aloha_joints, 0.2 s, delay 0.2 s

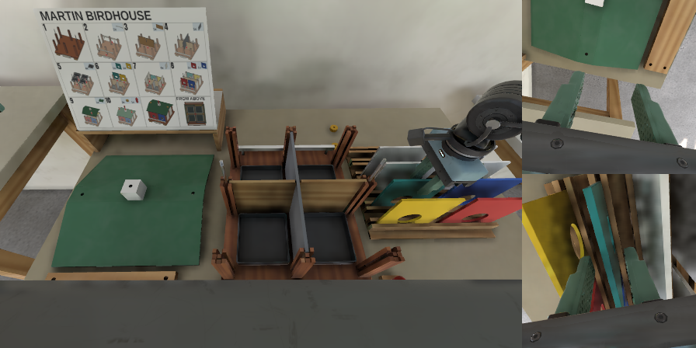R joints 130 67 -119 111 -90 74 -48, 448 -371 887, 0 0 -100, 100 2 0, 32. L joints 146 72 -100 107 -75 107 -52, 424 410 1103, -1 1 -100, -100 -2 1, 50. Torso joints 422. Base. Head 0 56. Camera 177 0 1318, 57 0 -82, 0 -100 0
[2.553, 1.260, -1.740, 1.875, -1.304, 1.864, -0.914, 0.46, 2.272, 1.175, -2.079, 1.946, -1.570, 1.288, -0.845, 0.29, 0.422, 0.000, 0.000, 0.000, -0.002, 0.970]

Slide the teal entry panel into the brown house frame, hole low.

[2.553, 1.260, -1.740, 1.875, -1.304, 1.864, -0.914, 0.46, 2.243, 1.170, -2.085, 1.940, -1.591, 1.257, -0.840, 0.29, 0.422, 0.000, 0.000, 0.000, -0.002, 0.970]
